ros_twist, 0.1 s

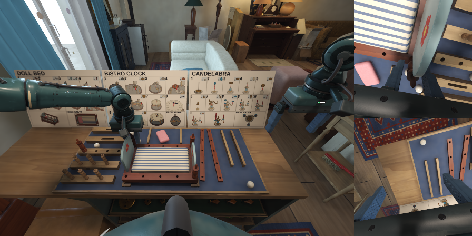R 401 -331 265, 0 -1 -100, 2 100 -1, 110. L 495 185 97, 0 0 -100, 0 100 0, 34. Base. Head 0 41. Camera 114 0 556, 75 0 -66, 0 -100 0

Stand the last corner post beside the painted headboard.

right_twist: {linear: {x: 0.000, y: 0.000, z: 0.000}, angular: {x: 0.00, y: 0.00, z: 0.00}}
right_gripper: {position: 0.110}
left_twist: {linear: {x: 0.000, y: 0.004, z: 0.175}, angular: {x: 0.00, y: 0.00, z: 0.00}}
left_gripper: {position: 0.034}
cmd_vel: {linear: {x: 0.000, y: 0.000}, angular: {z: 0.00}}
head: {pan: 0.00, tilt: 0.00}
